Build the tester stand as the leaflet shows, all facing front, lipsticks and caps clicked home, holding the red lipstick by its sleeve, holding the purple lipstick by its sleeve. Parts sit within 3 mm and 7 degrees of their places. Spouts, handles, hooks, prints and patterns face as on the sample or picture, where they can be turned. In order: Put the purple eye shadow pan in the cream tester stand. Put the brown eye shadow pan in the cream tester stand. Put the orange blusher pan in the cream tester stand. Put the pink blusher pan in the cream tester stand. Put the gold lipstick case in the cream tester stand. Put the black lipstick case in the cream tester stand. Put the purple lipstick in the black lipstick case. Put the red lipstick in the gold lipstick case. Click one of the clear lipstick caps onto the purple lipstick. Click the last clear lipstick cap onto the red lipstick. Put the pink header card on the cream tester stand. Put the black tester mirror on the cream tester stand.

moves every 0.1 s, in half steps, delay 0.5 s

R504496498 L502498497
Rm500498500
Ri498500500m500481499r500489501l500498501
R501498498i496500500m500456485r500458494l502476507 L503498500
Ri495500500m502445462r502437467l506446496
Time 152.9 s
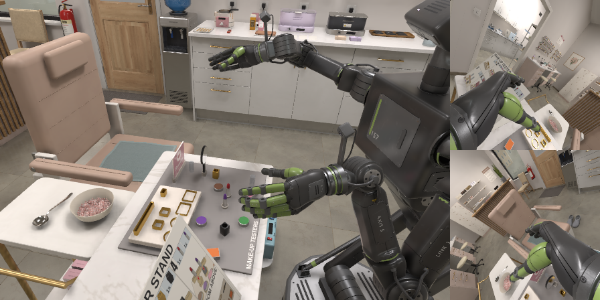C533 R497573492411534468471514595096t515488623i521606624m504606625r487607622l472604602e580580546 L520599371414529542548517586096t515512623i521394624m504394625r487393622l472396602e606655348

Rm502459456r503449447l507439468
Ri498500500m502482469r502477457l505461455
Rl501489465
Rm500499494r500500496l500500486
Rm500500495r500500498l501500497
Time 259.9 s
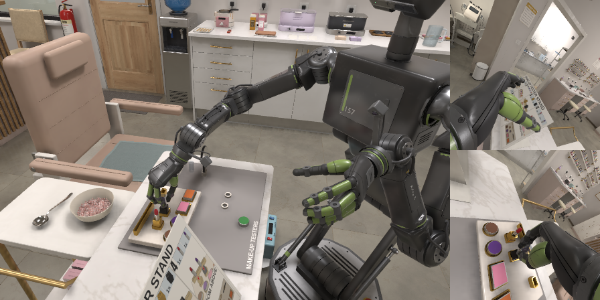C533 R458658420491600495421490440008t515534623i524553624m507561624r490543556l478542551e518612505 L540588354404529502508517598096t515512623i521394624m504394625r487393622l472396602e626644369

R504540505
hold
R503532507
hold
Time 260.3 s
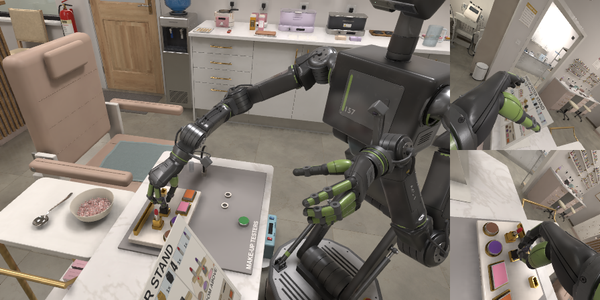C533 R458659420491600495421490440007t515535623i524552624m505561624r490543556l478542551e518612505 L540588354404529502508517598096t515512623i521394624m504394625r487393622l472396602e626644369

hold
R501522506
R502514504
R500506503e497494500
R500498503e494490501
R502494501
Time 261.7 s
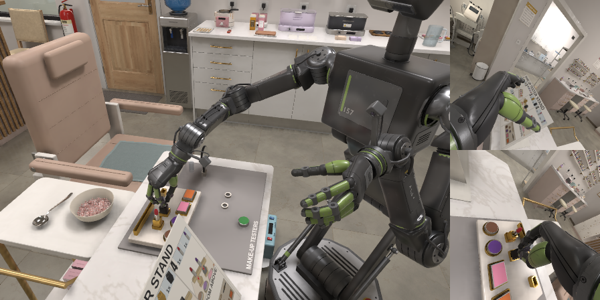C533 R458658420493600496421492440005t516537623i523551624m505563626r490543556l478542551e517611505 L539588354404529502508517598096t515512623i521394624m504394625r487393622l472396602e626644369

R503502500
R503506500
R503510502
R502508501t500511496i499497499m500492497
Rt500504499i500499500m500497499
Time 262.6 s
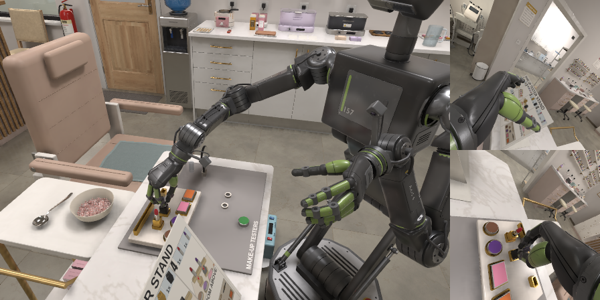C533 R458659420493600496421492440006t516536623i523551623m505562625r490543556l478542551e517611505 L539588354404529502508517598096t515512623i521394624m504394625r487393622l472396602e626644369

Rt499492501i501514502m501504500r500499503l501498505
Rm501501500r500498507l500499504
Ri499504501r500500504l500499503
Rr500500504l500500502
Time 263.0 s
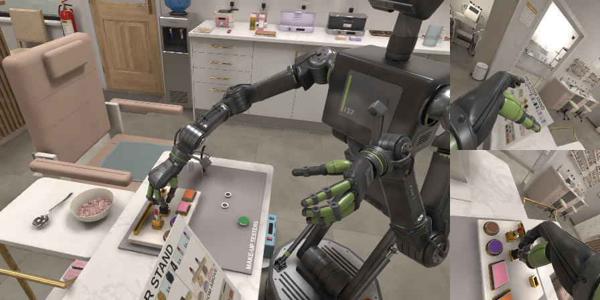C533 R458659420493600496421492440010t516534624i523552623m505564626r490543556l478542551e517612505 L539588354404529502508517598096t515512623i521394624m504394625r487393622l472396602e626644369

Rr500500502
Rr500500502l501500502
Rr500500502
R503494500l501500502
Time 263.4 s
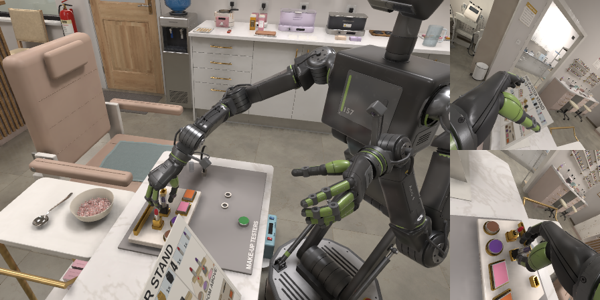C533 R458660420493600496421492440029t515525624i525567625m506570625r490541560l478540555e517612505 L539588354404529502508517598096t515512623i521394624m504394625r487393622l472396602e626644369

R503484500r500499501
R502470501r500499501
R502450501
R502436504t500499500i500502500m500501500l500499501
R508442520502492501500
R513460541502484504500
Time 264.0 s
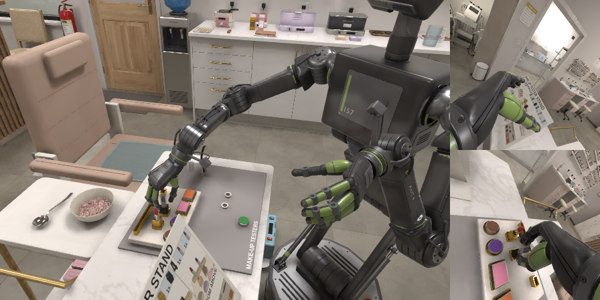C533 R458660420493600496421492440029t515524624i524568625m506569625r490541565l479540558e517612505 L539588354404529502508517598096t515512623i521394624m504394625r487393622l472396602e626644369

R520486565502476504500
R526508582504468505500
R526518589504464505500
R526522589504464505500
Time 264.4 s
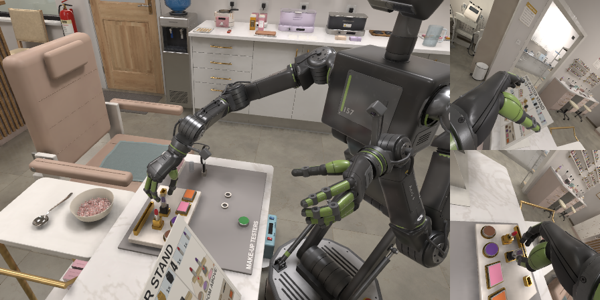C533 R458650420493600496421492440030t515524624i524569625m506569625r490540566l479539559e516608506 L539588354404529502508517598096t515512623i521394624m504394625r487393622l472396602e626644369

R527520587504466505500
R527520587504466505500
R527520587505466506500
R526520589505464506500
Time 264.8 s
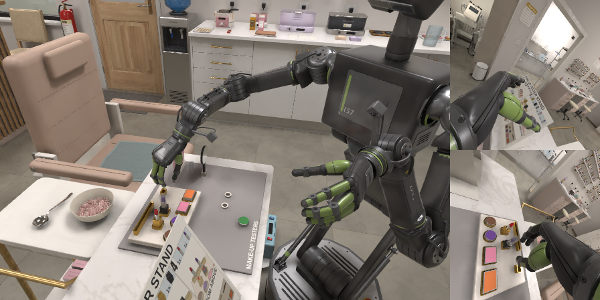C533 R462647433490599497432491427032t515523624i524570625m506570625r490540566l479539560e518605521 L539588354404529502508517598096t515512623i521394624m504394625r487393622l472396602e626644369

R526518589504464505500
R525518586504466505500
R524518580504468505500
R521514568504472505500
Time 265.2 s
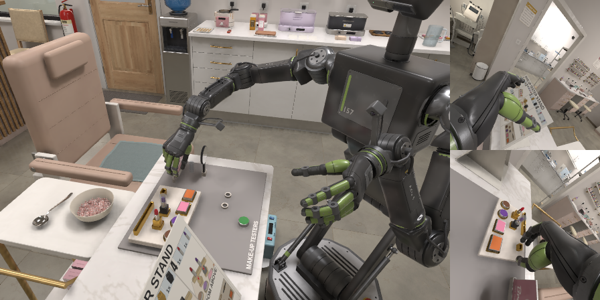C533 R467652452486599496454490412032t515523624i524570625m506570625r490540566l479539560e525599539 L539588354404529502508517598096t515512623i521394624m504394625r487393622l472396602e626644369

R516510550502478504500
R512506532502484501500
R507502517502492501500
hold
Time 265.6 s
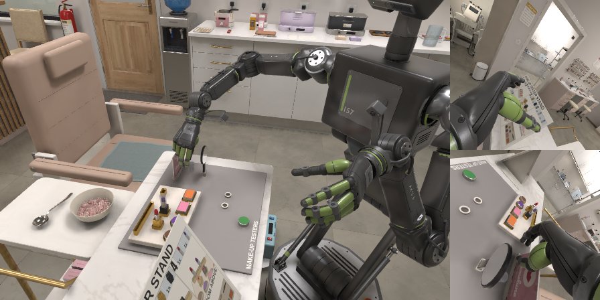C533 R472656471482598496478492403032t515523624i524570625m506570625r490540566l479539560e533591551 L539588354404529502508517598096t515512623i521394624m504394625r487393622l472396602e626644369

hold
hold
R503514500
R500532500502500501500
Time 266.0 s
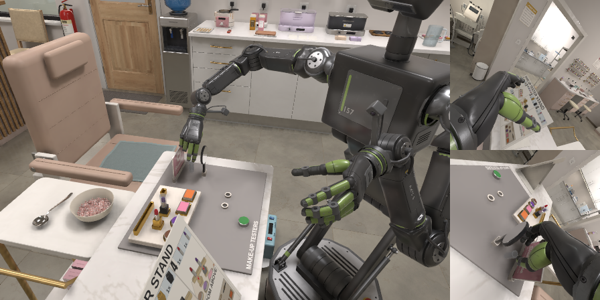C533 R475659483480598494495493400032t515523624i524570625m506570625r490540566l479539560e536586555 L539588354404529502508517598096t515512623i521394624m504394625r487393622l472396602e626644369

R500542500
R500542500
R502536501
R503526500
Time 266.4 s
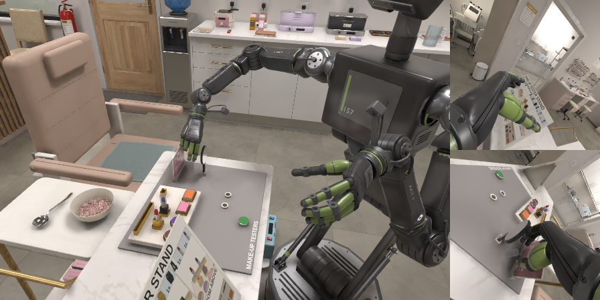C533 R475660484480598494496493400032t515523624i524570625m506570625r490540566l479539560e537586556 L539588354404529502508517598096t515512623i521394624m504394625r487393622l472396602e626644369

R503512500
hold
hold
Rt500506500i500495500m500495500
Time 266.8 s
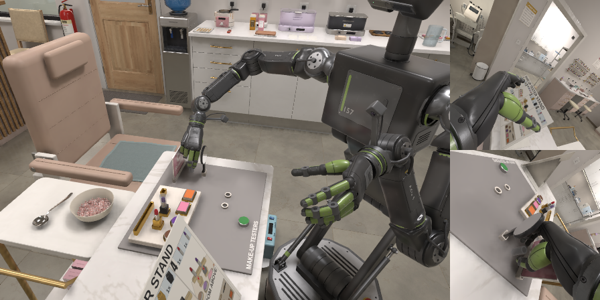C533 R474669484480598495496494400032t515523624i524570625m506570625r490540566l479539560e536591554 L539588354404530502508517598096t515512623i521394624m504394625r487393622l472396602e626644369

hold
Ri500495500m500495500
Rt500505500i500495500m500495500
Rt500504500i500495500m500495500
Rt500504500i500495500m500495500
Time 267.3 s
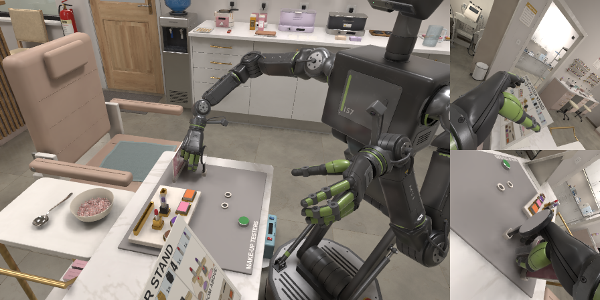C533 R475672484479598495496494400032t515523624i524570625m506570625r490540566l479539560e535593553 L539588354404529502508517598096t515512623i521394624m504394625r487393622l472396602e626644369

Rt500500499i500495500m500499500
Ri500495500
Ri500494500
Ri500494500m500500499
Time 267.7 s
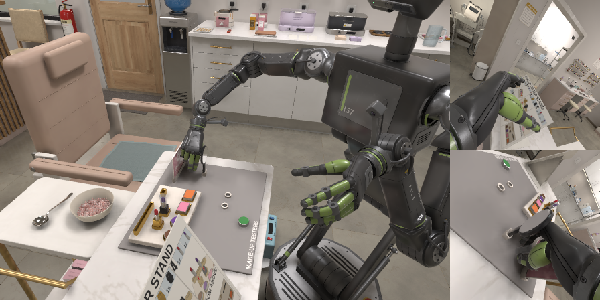C533 R474672484479598495496494400019t515530625i524564625m506564625r490540566l479539560e535593553 L539588354404529502508517598096t515512623i521394624m504394625r487393622l472396602e626644369

Rt500499501i500494500
Rt501507498i499497498m500496498r500500499l500501499
Rt501513496i498496497m500493498r500500497l501500497
Rl501501497
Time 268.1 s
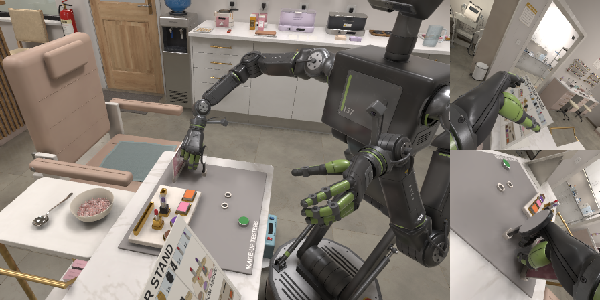C533 R474672484479598495496494400014t515531624i524558626m506562626r490540566l479539560e535593553 L539588354404529502508517598096t515512623i521394624m504394625r487393622l472396602e626644369

Rt501511497i499496498m500493498r500500497
Rt501512496i499494497m499491496r500500497l501500497
Rt500514496m499490496l500500498
Ri499495498r500500497l500500498
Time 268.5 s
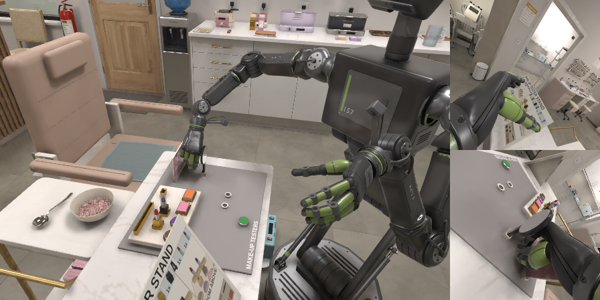C533 R474672484479598495496494400012t515530624i524552626m506561625r490540566l478539560e535593553 L539588354404529502508517598096t515512623i521394624m504394625r487393622l472396602e626644369

Rm500490496r500500497l500500498
Rt500511497i499497500m500492497r500500498
Rt500503499i500499500m500497499r500500501l501500500
Rt500499500i500501500m500501500l500500501
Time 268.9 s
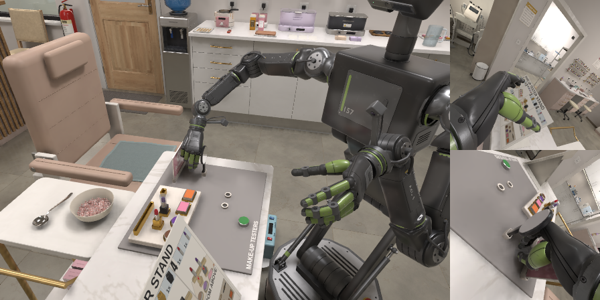C533 R474672484479598495496494400008t516533623i523552624m506561625r490540562l479540556e535593553 L539588354404529502508517598096t515512623i521394624m504394625r487393622l472396602e626644369

Rt500497500i500503499m500503500
Rt500495500i500505500m500505500l500500501
Rt500491500i502517500m500508499r500500502l500500502
Rt500494501i501515502m500506500r500501504l501499503
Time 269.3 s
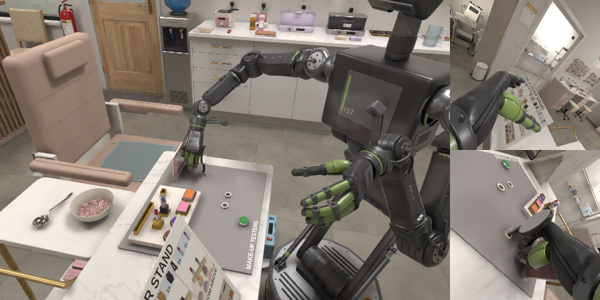C533 R474672484479598495496494400007t516534623i523551624m506561625r490540559l479540553e535593553 L539588354404529502508517598096t515512623i521394624m504394625r487393622l472396602e626644369

Ri500511501m500503500
Rt499500500r500500502l500500502
Rr500500502l500500502
Ri500501500
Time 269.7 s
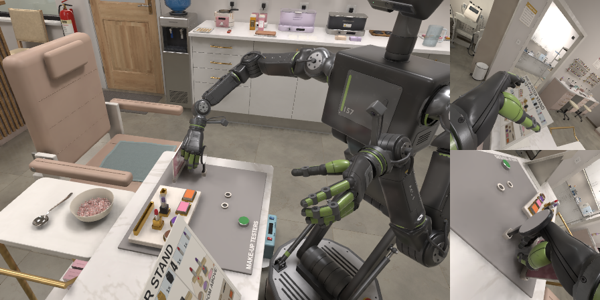C533 R474672484479598495496494400014t516530624i523553624m506564625r490540561l478540554e535593553 L539588354404529502508517598096t515512623i521394624m504394625r487393622l472396602e626644369

hold
hold
R498498499
R494498501t500504500i500496500m501495500
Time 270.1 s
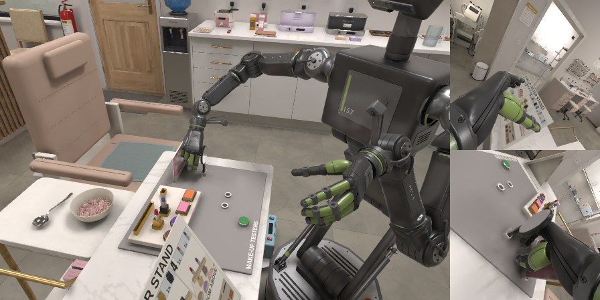C533 R474672484479598495496494400029t515525624i524568625m506570625r490540565l479539558e535593553 L539588354404529502508517598096t515512623i521394624m504394625r487393622l472396602e626644369

R496496499
Ri500496500m500495500
R503496500t500503500i500496500m500495500
Rt500503500i500496500m500495500
Ri500496500m500495500
Rt500503500i500496500m500495500
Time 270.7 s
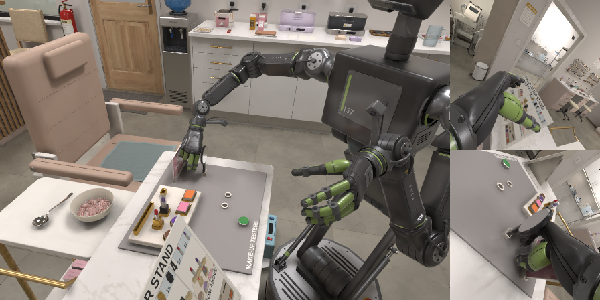C533 R474672484479598495496494400028t515526624i524568625m506569625r490541566l479539559e535593553 L539588354404529502508517598096t515512623i521394624m504394625r487393622l472396602e626644369

Rt500498500i500496500m500500499
Ri500496500m500501499
Ri500495500
Rt500501500i500499500
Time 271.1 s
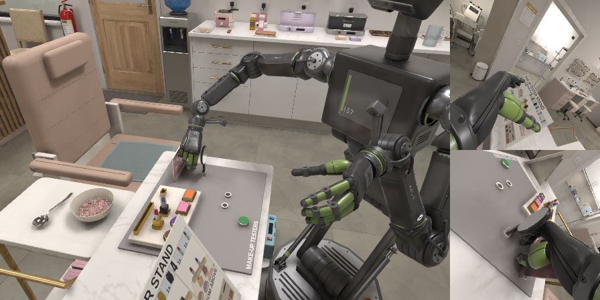C533 R473672484479598495496494400018t515530624i524563625m507562625r490541566l479539559e535593552 L539588354404529502508517598096t515512623i521394624m504394625r487393622l472396602e626644369

Rt501509498i499498499m500496499r500500499
Rt501514497i498496498m499494498r500500497l501500497
Rt501512497
Rt501512497i499494498m499494498r500500497
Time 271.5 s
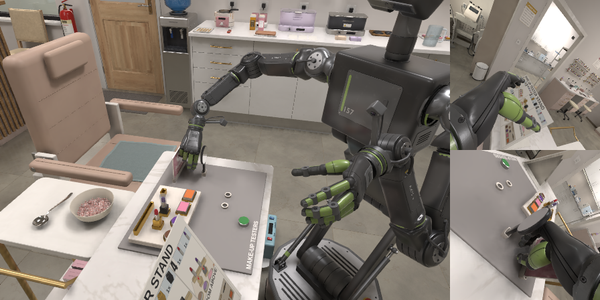C533 R473672484479598495496494400016t515528624i524558625m507561625r490541566l479539559e535593553 L539588354404529502508517598096t515512623i521394624m504394625r487393622l472396602e626644369

Rt501514496i499493497m500492497r500500497l501500497
Rt501516495i499492497
Rt501517494i498491497m500491496r499500497
Rt501518494m500490496r499500497l500501498
